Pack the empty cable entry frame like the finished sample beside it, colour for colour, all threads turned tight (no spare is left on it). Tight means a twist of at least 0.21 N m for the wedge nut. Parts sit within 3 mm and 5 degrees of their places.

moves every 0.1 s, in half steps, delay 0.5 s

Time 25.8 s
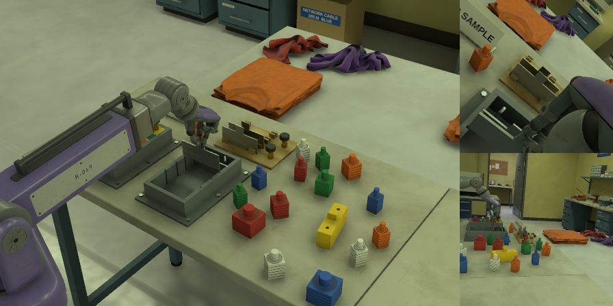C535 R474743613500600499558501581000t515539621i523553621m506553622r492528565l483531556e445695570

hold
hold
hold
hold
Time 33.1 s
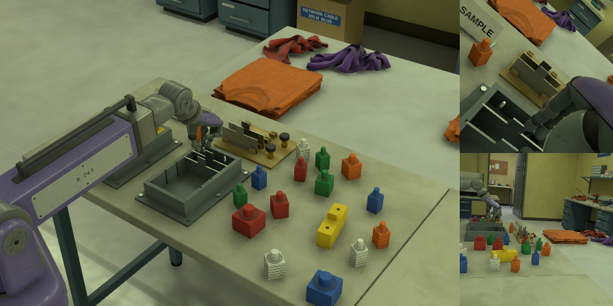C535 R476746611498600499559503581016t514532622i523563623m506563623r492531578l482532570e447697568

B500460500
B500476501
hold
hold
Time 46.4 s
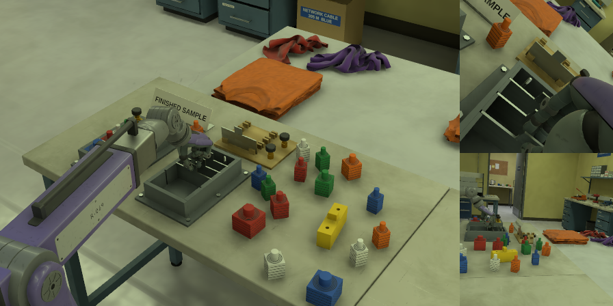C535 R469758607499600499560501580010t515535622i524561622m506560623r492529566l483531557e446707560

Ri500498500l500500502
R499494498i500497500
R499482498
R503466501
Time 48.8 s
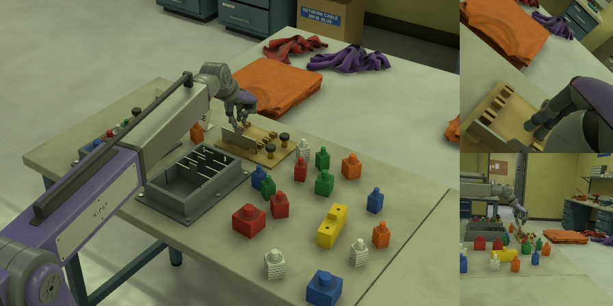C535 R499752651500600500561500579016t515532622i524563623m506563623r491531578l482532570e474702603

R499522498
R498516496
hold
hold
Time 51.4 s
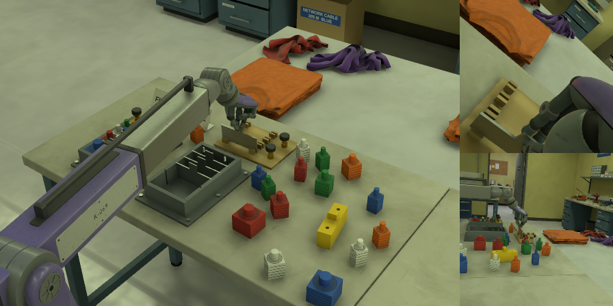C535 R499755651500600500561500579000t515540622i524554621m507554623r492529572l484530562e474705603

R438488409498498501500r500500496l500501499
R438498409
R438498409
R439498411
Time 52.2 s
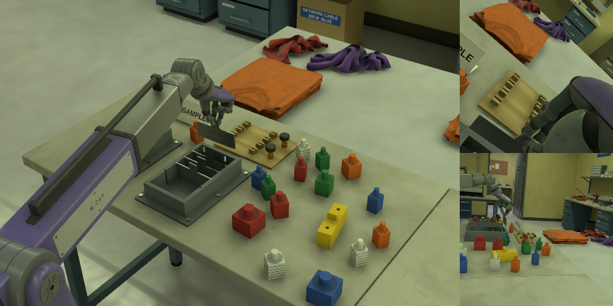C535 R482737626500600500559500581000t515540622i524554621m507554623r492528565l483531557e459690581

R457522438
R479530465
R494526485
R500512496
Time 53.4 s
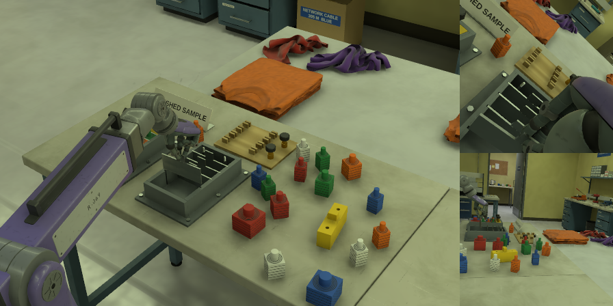C535 R462743598499600499558501582000t515540622i524554621m507554623r492528565l483531557e440695550

hold
hold
hold
hold
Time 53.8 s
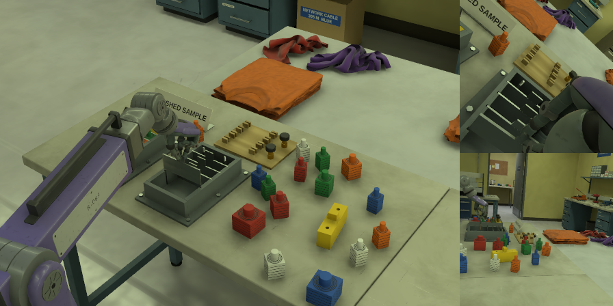C535 R462744598498600499561502579000t515540622i524554621m507554623r492528565l483531557e440695551

R499500498
R499502498
R499506498
R501506497
R501506497
hold
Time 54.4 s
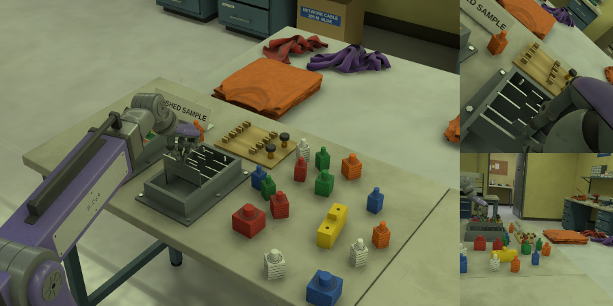C535 R462744598497600499562503579000t515540622i524554621m507554623r492528565l483531557e440696551

hold
hold
R499508498
R499520498
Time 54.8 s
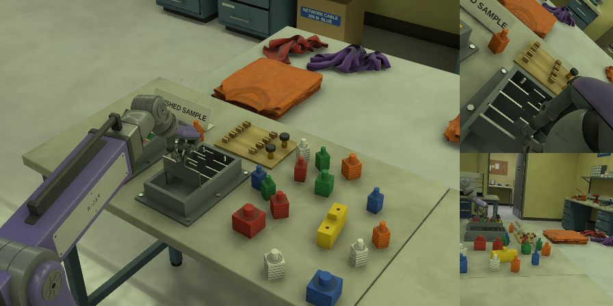C535 R462746598497600499562503579000t515540622i524554621m507554623r492528565l483531557e439697551

R501528497
R501528497
R501528497
R499530498
R499526498
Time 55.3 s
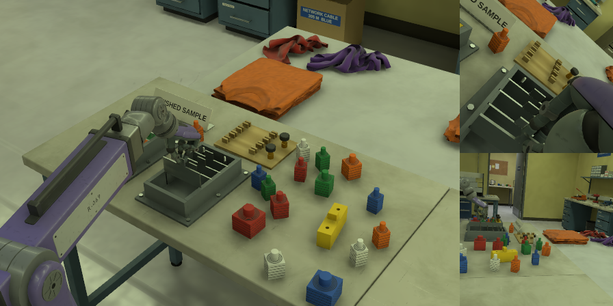C535 R462747598497600499562503579000t515540622i524554621m507554623r492528565l483531557e440698551

R499522498
R501514497
hold
hold
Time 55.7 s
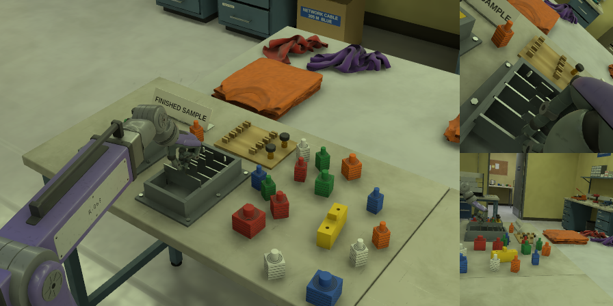C535 R462753598497600499562503579000t515540622i524554621m507554623r492528565l483531557e440703551

R501498497
hold
hold
hold
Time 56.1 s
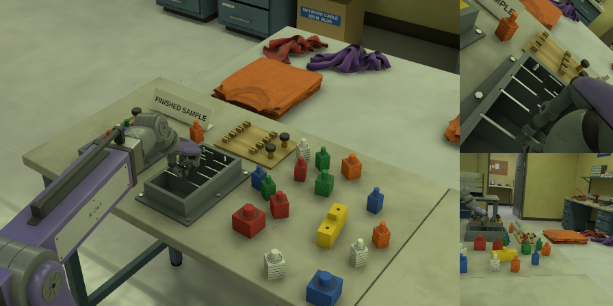C535 R462758598497600499562503579000t515540622i524554621m507554622r492528565l483531557e439706551

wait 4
Rt502511496
Rt501505498i499497499m500497499
Rt499500500i500501500m500501500r500501500
Rt500499500r500499500
Rm500501500r500499500
Rt500499500i500501501m500501500r500500499
Rt500499500i500502501m500502500
Rt500495500i500505502m500505500r500501501l500500501
Rt500494500i500507502m500507500r500501505l500499505
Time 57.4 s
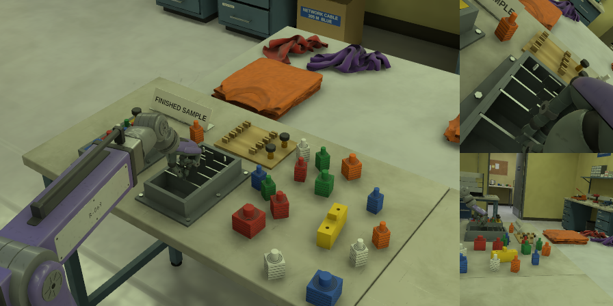C535 R462758598497600499562503579001t515539622i524554621m507555623r492528565l483531557e440706551

Rl500499507
Rl499500506
Rr499502506l500501504
Rr499502506
Ri499500500l500501502
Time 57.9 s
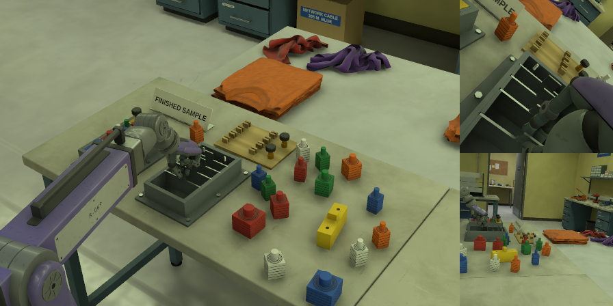C535 R462758598497600499562503579005t515537622i524557622m507557623r492528566l483531557e440706551

Rr500501503l499501506
hold
hold
R499488498
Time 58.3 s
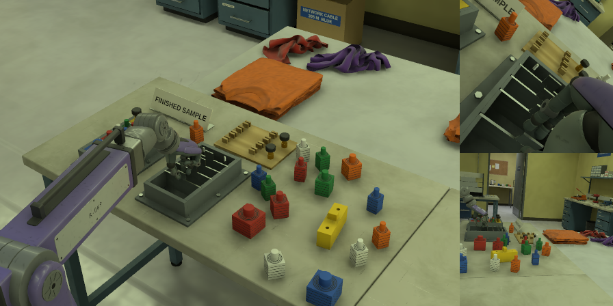C535 R462758598497600499562503579016t515532622i524563623m507563623r492529572l482531564e440706551

R499474498
R499458498
R500446500
R502450499
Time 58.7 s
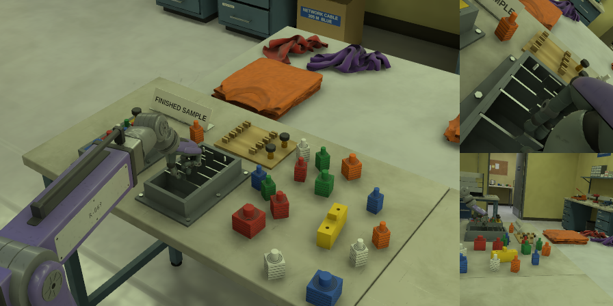C535 R462758598497600499562503579016t515532622i523563623m507563623r491531577l482532569e440706551

R501462497
R501480497
hold
hold
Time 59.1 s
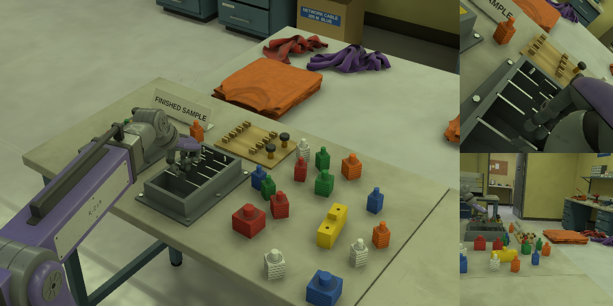C535 R462753598497600499562503579016t515532622i523563623m507563623r491531578l482532570e439703551

hold
Rt500499500i500502500
Rt500490502i499512501m499493496
Rt500476503i498527500m498483486
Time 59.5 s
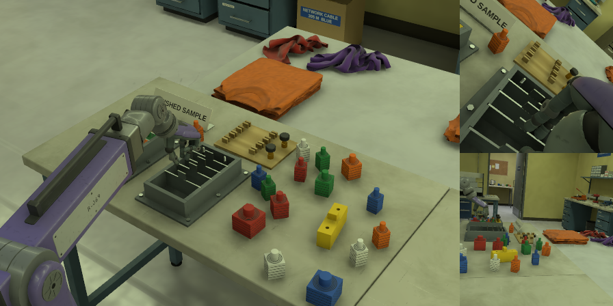C535 R462746598497600499562503579016t515532622i523563623m507563623r491531578l482532570e440697551

Rt501468501i495534497m499478476
Rt501470499i496529495m501482471
Rt500478497i494516495m501489478
hold
Rm500498494
hold
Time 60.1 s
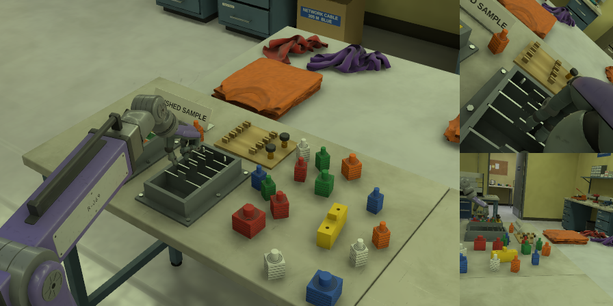C535 R462746598497600499562503579027t514523624i523575624m505556618r491531578l482532570e440697551

R506498493502498499500t500503500i500498501
R514498486502492499500t501507500i500494502
R530500474500484500500t501510500i500491503
R547502461500474500500t500511500i500492503
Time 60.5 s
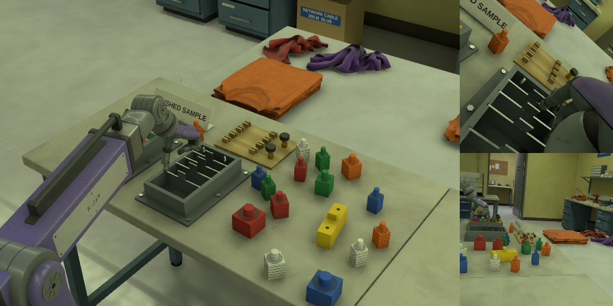C535 R462746598497600499562503579063t515492623i516603619m506537589r491531578l482532570e440697551

R560504451502466499500t500511500
R566502444502464499500t500511500i500494501
R568502445502462499500t500510500i500492501
R568504445502462499500t500508500i500490501
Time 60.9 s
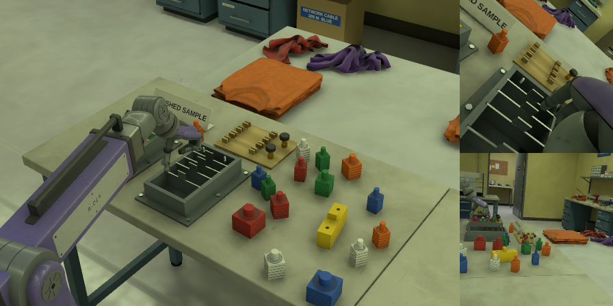C535 R463746597498600499560502580060t515493622i515601619m506536587r491531578l482532570e441697550

R569504443501460497500t499506500i499492501
R569504443499460498500t500504500i500492501
R567504444499462498500t500504500i500492500
R567504444502462499500t500504500i500497500
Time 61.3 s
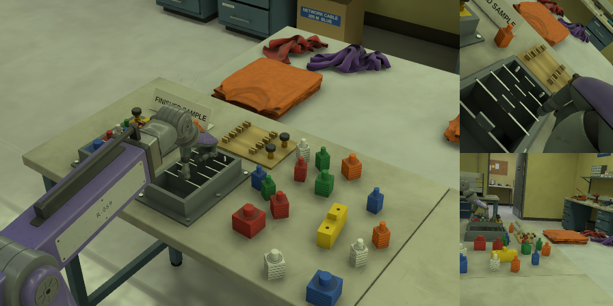C535 R474746588498600499542501591043t515506622i516592622m506536586r491531578l482532570e453698540

R567506444502464499500t500505500
R566510446500470500500t500499500i500498500
R553518456499480498500t500500499i499496500
R532526473t500501500
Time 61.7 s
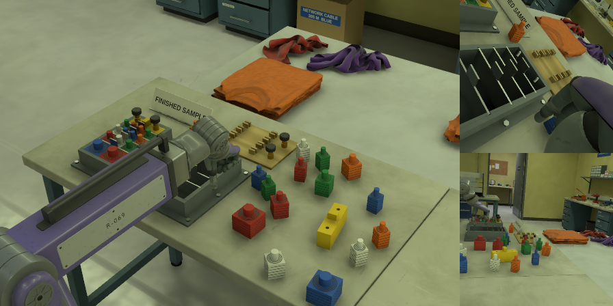C535 R488747577499600500515500599029t515515622i515582623m506536586r491531578l482532570e471699531

R512526488t500503500i500498500
Rt500504500i500495500l501500500
R499502498t500501500i500500499l501500501
Ri500501500
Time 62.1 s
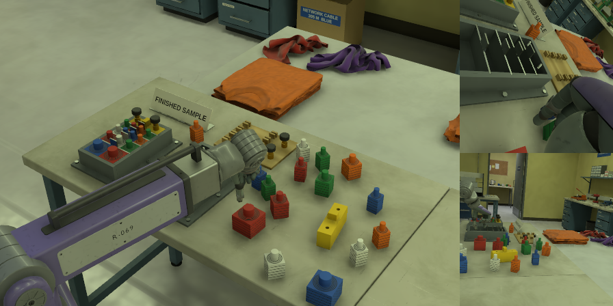C535 R501749566500600501491499600023t515519622i515578623m506536586r491531578l482532570e488700523

hold
Rt500498500i500503500
hold
Rt500499500
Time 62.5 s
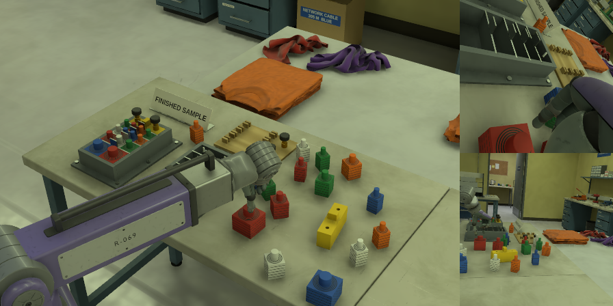C535 R506754563500600501487499599019t515521622i515573623m506536586r491531578l482532570e493704521

hold
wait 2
R499500498
R499510498
R498520496
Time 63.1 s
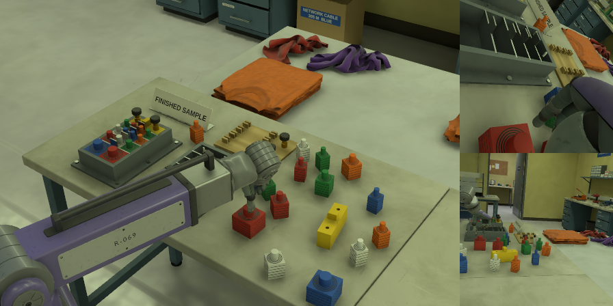C535 R506754563500600500487500599021t515519622i515575623m506536587r492531578l482532570e492704521

R498526496
R498524496498500501500
R499514498
R499506498
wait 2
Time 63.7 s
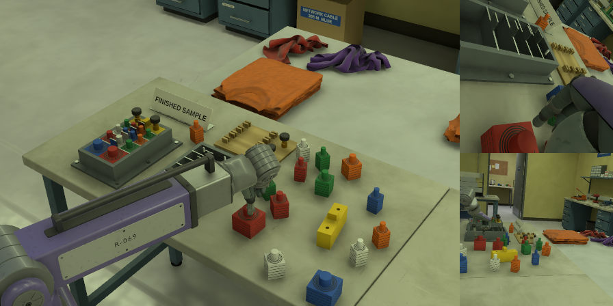C535 R505757563500600500487500599021t515519622i515575623m506536587r492531578l482532570e492706521

hold
Rt500504500i500498500
Rt500506500i500497500
Ri500497500
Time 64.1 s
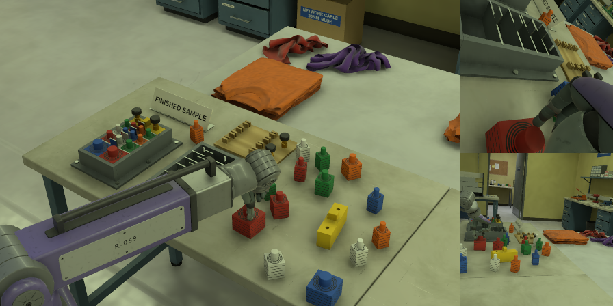C535 R505760563500600500487500599021t515519622i515575623m506536587r492531578l482532570e492708521

Rt500505500i500496500
Rt500504500
Rt500504500i500497500
Rt500504500i500497500
Rt500504500i500501500
Rt500504500
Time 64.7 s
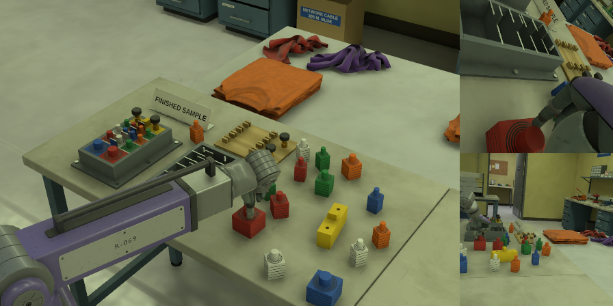C535 R505760563500600500487500599015t515525622i515573623m506536586r492531578l482532570e492708521

Rt500502499i500497500
Rt501507498i501491499m500499498r500499498l500500499
Rt501512495i501485497m500498496r500499496l501499497
Rt501514495i502484497l502499496
Rt501515495m501498496r500499496l502500496
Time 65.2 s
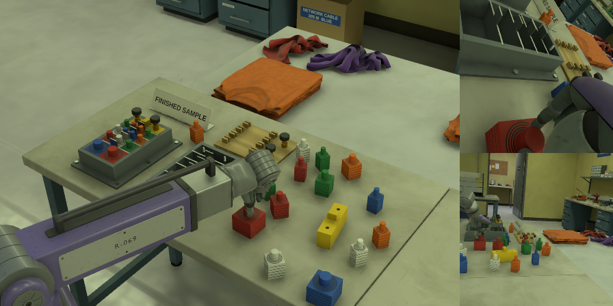C535 R505760563500600500487500599009t515530622i515571623m506536586r492531578l482532570e492708521

R501488497m501498496r500499496l502500496
R501472497m500498496r500499496l501499496
R497446499500498500500m500499496r500499496l501499496
R492418501m500499496r500499496l501499496
R475408513500498500500m500499496r500499496
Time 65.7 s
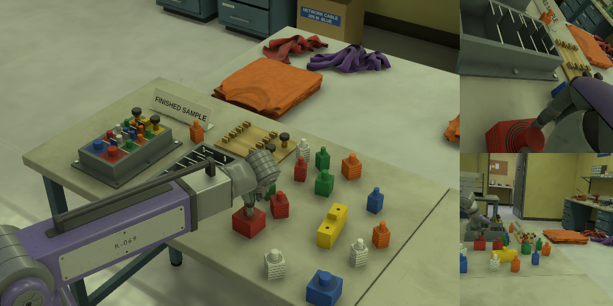C535 R505760563500600500487500599005t515531622i515568623m506535583r492530575l483531567e492708521

R448414526m500499496r500499496l500500498
R421438540501496502500m500499496r500499496
R407468548
R400488551500496500500t502514495m500500497r500500497l500501499
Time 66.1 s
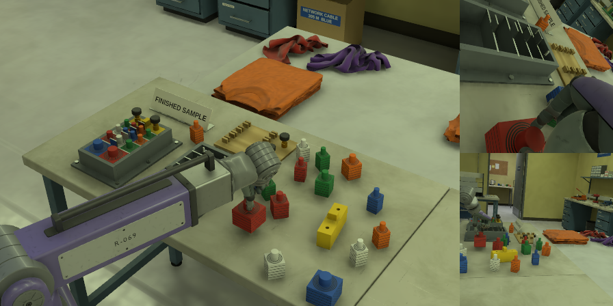C535 R505753563500600499486501599004t515531622i516568623m507533578r492529571l484530562e492704521

R398496551
R398498551503496501500
R405498548m500501498r500500497l501501499
R421498540
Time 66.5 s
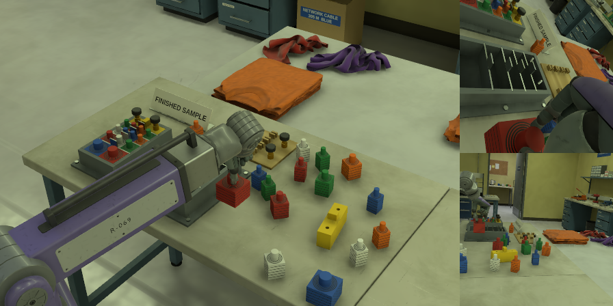C535 R494738569500600499484501599004t515531622i516568623m507532574r492528567l483530559e485691525

R443500528
R468500516501498502500
hold
R497498499
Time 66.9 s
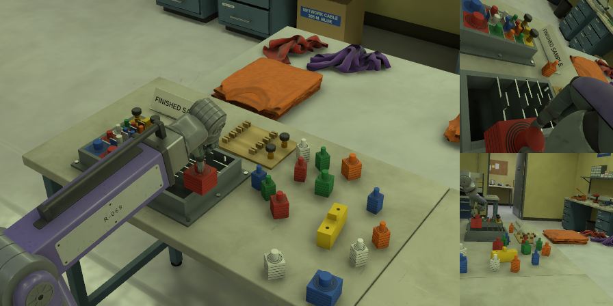C535 R473738581500600499482501598004t515531622i516568623m507532571r492528566l483531557e468690534

hold
hold
hold
R499496498502504499500
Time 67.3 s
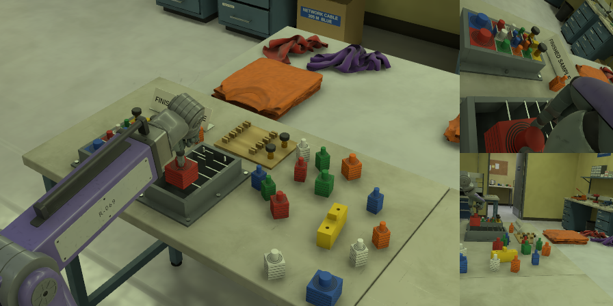C535 R463738586500600499482500598004t515531622i516568623m507533570r492528564l483531556e458691539

R499498498
R499500498502504499500
R499502498
R499504498
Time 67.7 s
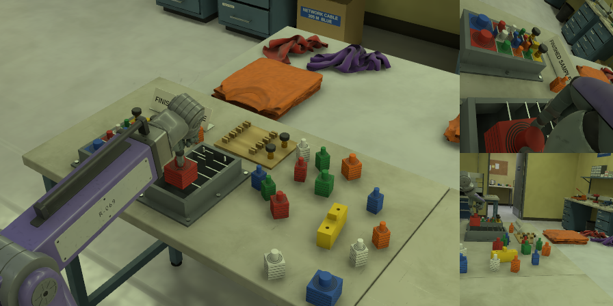C535 R463738586499600500481500598004t515531622i516568623m507533570r492528564l483531556e458691539

R501506497
R501508497
R501508497
R499508498
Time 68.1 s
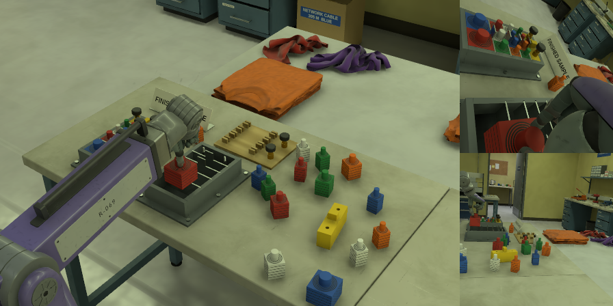C535 R463739587500600501484499599004t515531622i516568623m507533570r492528564l483531556e457692539

R499508498
R499508498
R499508498
R501508497
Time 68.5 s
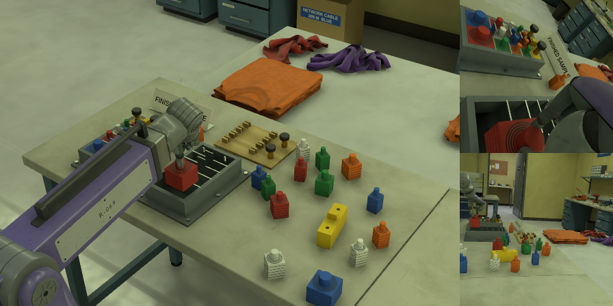C535 R463741587500600501484499599004t515531622i516568623m507533570r492528564l483531556e457693539

R501508497
R501508497
R499508498
R499508498
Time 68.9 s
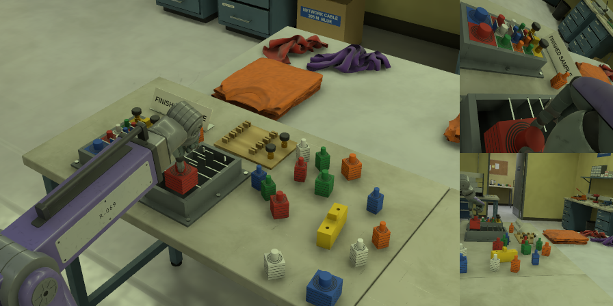C535 R463743587500600501484499599004t515531622i516568623m507533570r492528564l483531556e457695539

R498508496
R498510496
R501510497
R501508497
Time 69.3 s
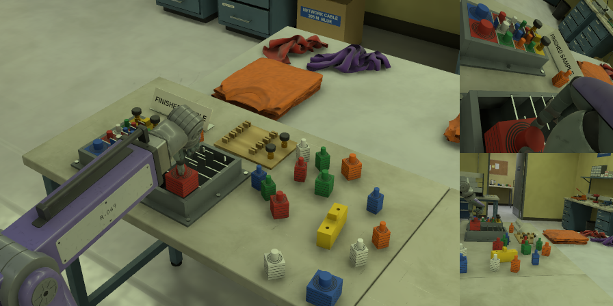C535 R463745587500600501484499599004t515531622i516568623m507533570r492528564l483531556e457697539

R501508497
R499508498
R499508498
R501508497
